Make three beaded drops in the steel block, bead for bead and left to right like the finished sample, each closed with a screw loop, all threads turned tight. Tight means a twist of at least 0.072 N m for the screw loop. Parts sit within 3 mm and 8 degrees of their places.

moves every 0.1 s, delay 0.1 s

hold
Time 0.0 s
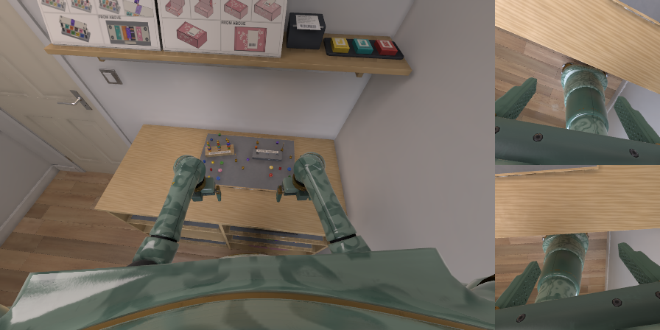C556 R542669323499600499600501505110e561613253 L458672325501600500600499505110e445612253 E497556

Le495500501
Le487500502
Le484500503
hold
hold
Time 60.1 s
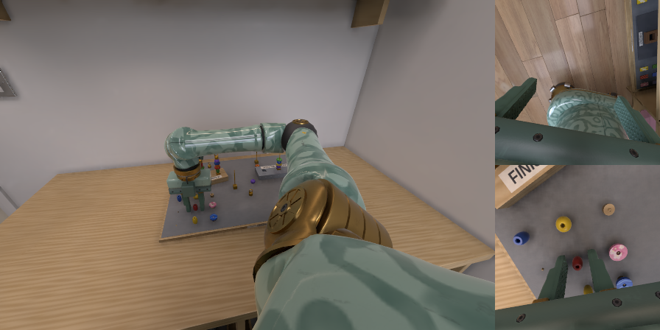C532 R460607357500600500599500511030e532550363 L423679214500600501529499596110e484623174 E426532

R500502500500499500470
hold
hold
hold
hold
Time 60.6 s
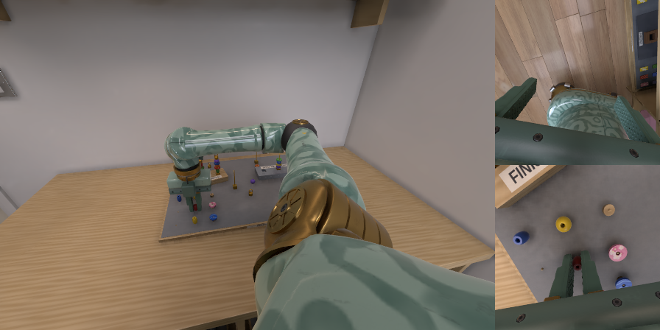C532 R460607357500600500599500512012e532549363 L423679214500600501529499596110e484623174 E426532

hold
R500487500
R501471500
R506458503
R512454507
R521458514
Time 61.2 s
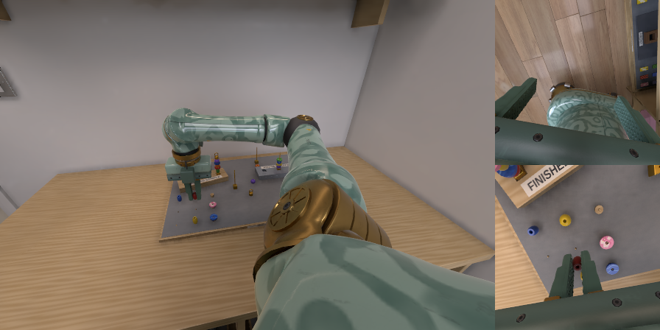C532 R464589360500600500599500512012e535545362 L424679214500600501529499596110e484623174 E426532

R529466520
R536478525e535468487
R540489527e536473484
R542495529
R543498530
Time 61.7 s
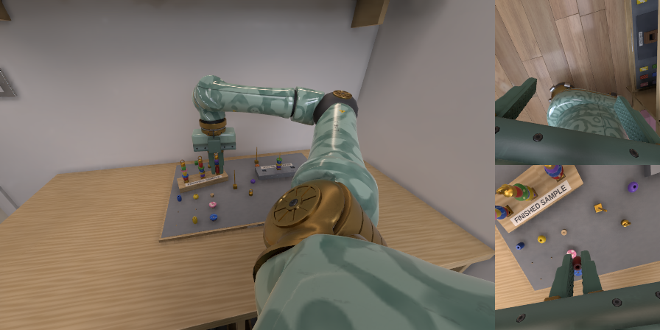C532 R484580374500600500599501512012e552529355 L423679214500600501529499596110e484623173 E426532

R542500529
R542500529e523495485
R542500529e519499487
R541500529e516500489
R541499529e512501492
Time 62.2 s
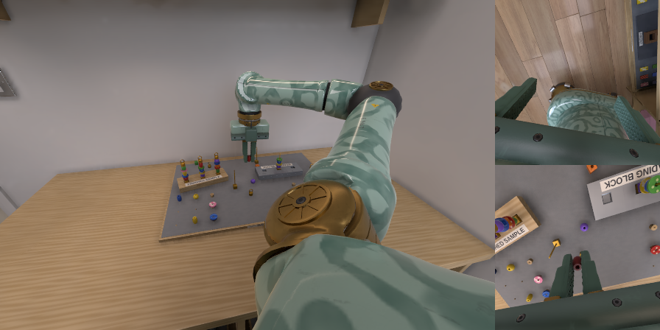C532 R505580389499600500599501512012e565526346 L424679214500600501529499596110e484623173 E426532

R542499529e510502493
R541500528e507504496
R539500528e504506499
R532500523
R524500517
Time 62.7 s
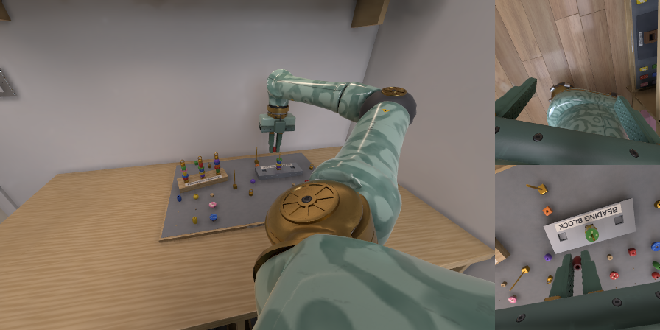C532 R527580404499600500599501512012e568528344 L423679214500600501529499596110e484623173 E426532

R512499509
R503499503
R500499500
hold
R500500499
R500505499
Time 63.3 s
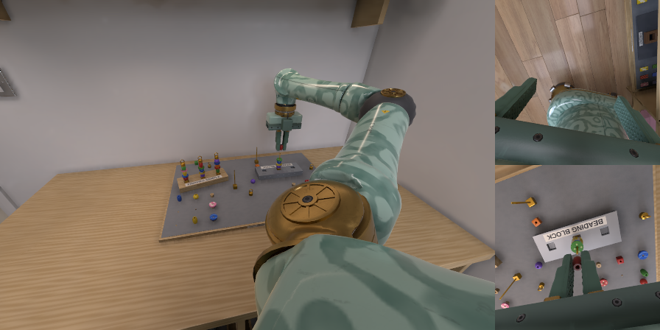C532 R530580406500600500599500512012e568528344 L423679214500600501529499596110e484623174 E426532

R499509499
R500509500
R500506500
R500505500
R500505500
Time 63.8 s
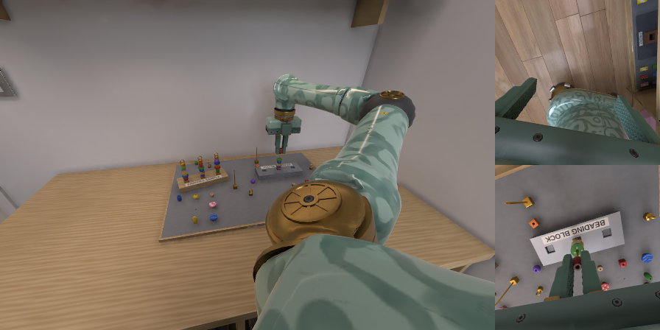C532 R530584406500600500599500512012e569530344 L423679214500600501529499596110e484623174 E426532

R500509500
R500513499
R500511499
R501507500
hold
